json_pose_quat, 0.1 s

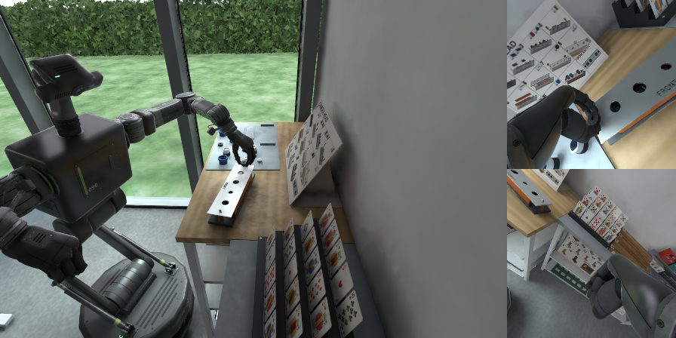R 343 -307 167, 0 0 -100, 94 33 0, 0, tips 21 44 80, 17 48 125, 6 43 74, -10 40 66, -22 39 59. L 477 357 73, 2 -2 -100, -100 2 -2, 20, tips 15 -28 124, 24 -62 126, 6 -63 125, -10 -43 56, -22 -42 51. Base. Camera 837 -506 654, -29 78 -55, 94 33 -3
{"right": {"position": [0.343, -0.307, 0.167], "rotation": [0.002, -0.580, -0.815, 0.000], "gripper": 0.000, "thumb": [0.021, 0.044, 0.080], "index": [0.017, 0.048, 0.125], "middle": [0.006, 0.043, 0.074], "ring": [-0.010, 0.040, 0.066], "little": [-0.022, 0.039, 0.059]}, "left": {"position": [0.477, 0.357, 0.073], "rotation": [0.000, 0.699, -0.715, 0.011], "gripper": 0.020, "thumb": [0.015, -0.028, 0.124], "index": [0.024, -0.062, 0.126], "middle": [0.006, -0.063, 0.125], "ring": [-0.010, -0.043, 0.056], "little": [-0.022, -0.042, 0.051]}, "base": [0.000, 0.000, 0.000]}

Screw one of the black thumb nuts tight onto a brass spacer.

{"right": {"middle": [0.006, 0.043, 0.075]}, "left": {"position": [0.477, 0.357, 0.072], "rotation": [0.001, 0.645, -0.764, 0.011], "gripper": 0.004, "thumb": [0.017, -0.048, 0.118], "index": [0.022, -0.051, 0.122], "middle": [0.006, -0.057, 0.122]}}
